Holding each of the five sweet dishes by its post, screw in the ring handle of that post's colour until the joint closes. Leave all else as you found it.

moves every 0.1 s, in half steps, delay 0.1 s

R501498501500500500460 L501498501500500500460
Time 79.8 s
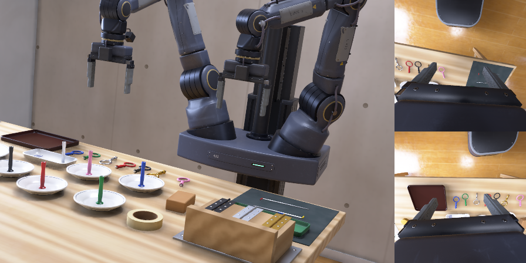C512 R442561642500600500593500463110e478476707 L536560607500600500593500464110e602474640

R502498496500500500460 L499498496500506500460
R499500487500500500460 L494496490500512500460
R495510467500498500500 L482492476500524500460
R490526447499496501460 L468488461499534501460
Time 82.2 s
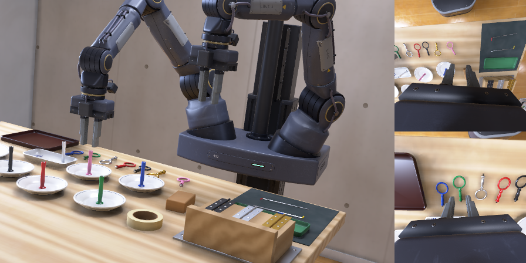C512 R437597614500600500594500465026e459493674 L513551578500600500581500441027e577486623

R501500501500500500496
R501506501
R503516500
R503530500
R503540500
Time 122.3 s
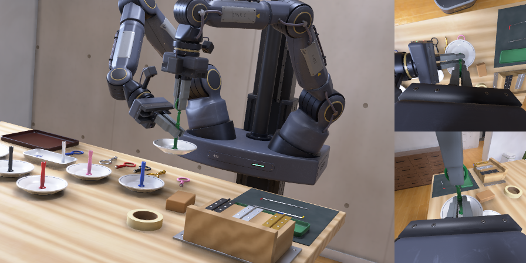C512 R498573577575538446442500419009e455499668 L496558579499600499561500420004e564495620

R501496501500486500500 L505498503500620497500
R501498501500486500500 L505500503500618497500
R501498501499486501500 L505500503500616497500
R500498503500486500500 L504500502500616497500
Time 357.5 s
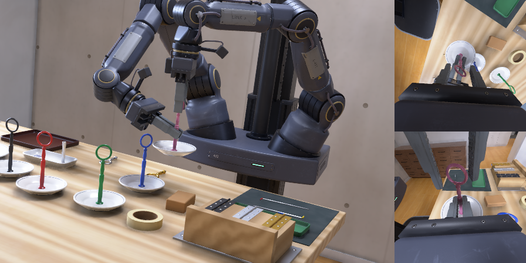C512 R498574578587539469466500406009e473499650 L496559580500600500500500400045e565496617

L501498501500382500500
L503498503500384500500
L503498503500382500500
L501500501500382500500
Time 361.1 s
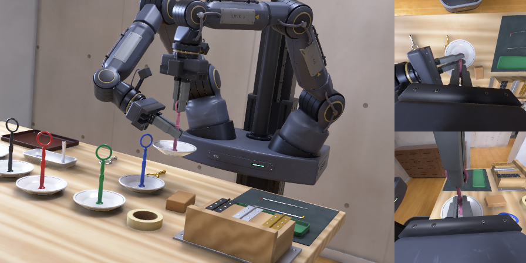C512 R498574578587539469466500406009e473499650 L495559579499600500570500428004e563495620

L504500502499616499500
L505500503499618499500
L505500503500614497500
L504498502500616497500
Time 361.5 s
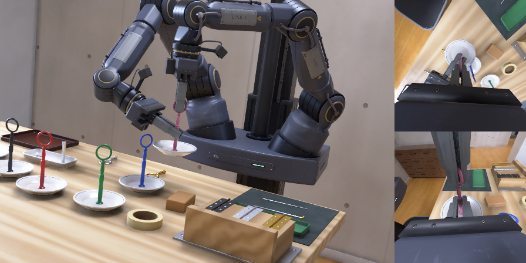C512 R499574578587539469467499406009e473499650 L496559580499600499505499400004e565496618

L504498502500616497500
L504500502499618499500
L506500500499616499500
L506500500499616499500
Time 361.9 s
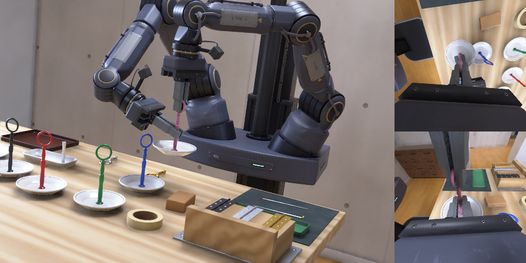C512 R498574578587539469466499406009e473499650 L495559580499600500430499429004e567498614

L504498499499616499500
L503500500499616499500
L503500500499610499500
L503500500499592499500
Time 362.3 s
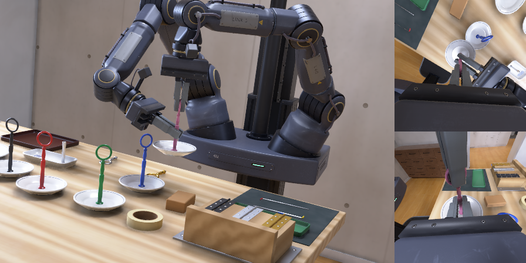C512 R498574578587539469466500406009e473499650 L496559580500600500401500513004e568500610

L504498499500568500500
L503498500500556500500
L503498500499552499500
L501500501497534500500
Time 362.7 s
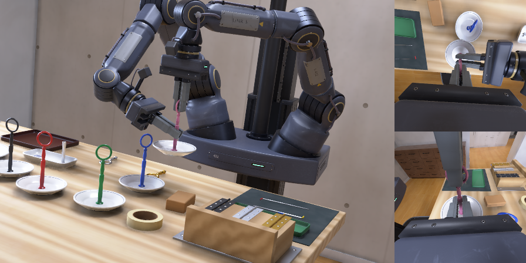C512 R498574578586539468466500406009e473499650 L496559580500600500416500554004e569502609

L501500501499514501500
L503498500
hold
L503498500500500500524
hold
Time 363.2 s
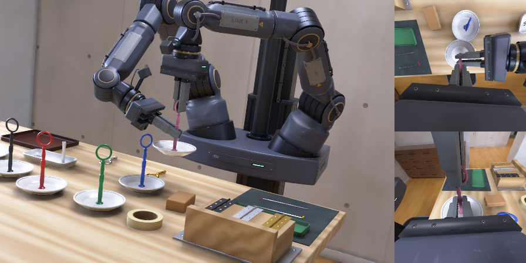C512 R498574578586539468466500406009e473499650 L496559580500600500419500559004e569502608

hold
hold
hold
hold
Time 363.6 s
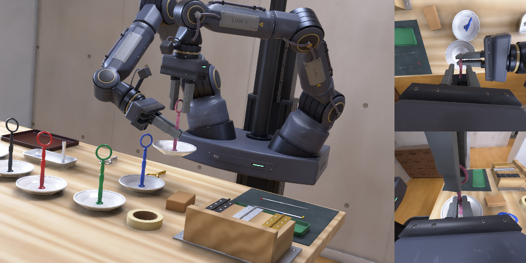C512 R498574578587539469466500406009e473499650 L496559579500600500419500559028e569502608

L503496503
L503484503
L503468503
L503450503
L505444503
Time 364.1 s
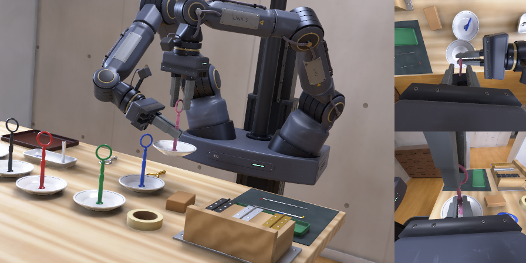C512 R498574578587539469466500406009e473499650 L496555579500600500419500559028e569501610

R503494500 L518458502
R503486500 L537478502
R504466502 L561492502
R503446503 L579498505
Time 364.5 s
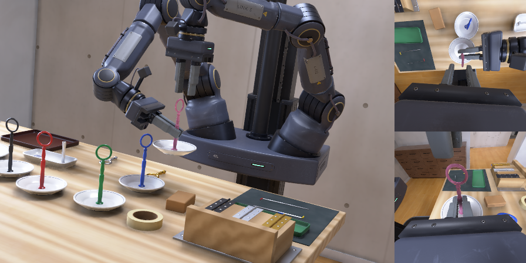C512 R498573578587539469466500406009e473498650 L499548580500600500419500559028e571498611

R501430501 L592500507
R494424500500502500500 L595502507e591470502
R479438497500508500500 L579504505
R458458495499516499500 L559508503
